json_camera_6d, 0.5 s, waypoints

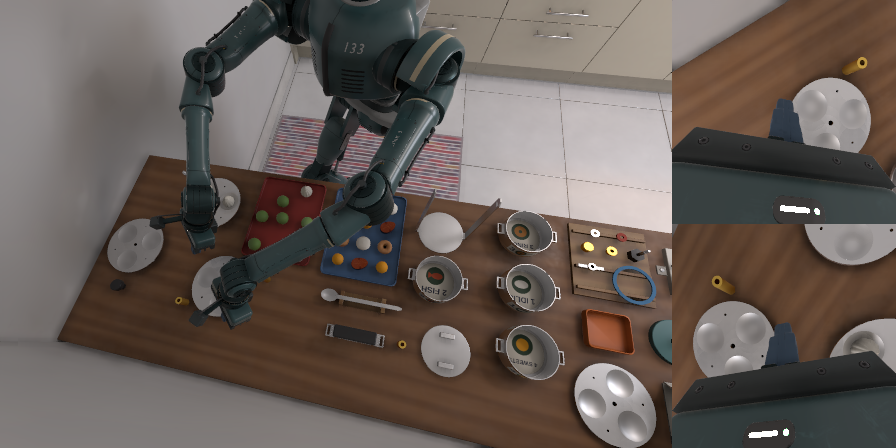R -379 67 824, -36 58 73, -53 -77 35, 0. L -272 227 755, -38 58 73, -54 -77 33, 0. Base. Camera 833, -6 -37 -93
{"right": {"position": [-0.379, 0.067, 0.824], "rotation": [-0.766, 0.258, -0.589, -0.530, -0.773, 0.350], "gripper": 0.000}, "left": {"position": [-0.272, 0.227, 0.755], "rotation": [-0.754, 0.265, -0.601, -0.538, -0.773, 0.334], "gripper": 0.000}, "base": [0.000, 0.000, 0.000]}

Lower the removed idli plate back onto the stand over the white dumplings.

{"right": {"position": [-0.377, 0.073, 0.833], "rotation": [-0.764, 0.257, -0.592, -0.531, -0.771, 0.351], "gripper": 0.002}, "left": {"position": [-0.269, 0.229, 0.760], "rotation": [-0.755, 0.263, -0.601, -0.537, -0.774, 0.335], "gripper": 0.000}, "base": [0.000, 0.000, 0.000]}
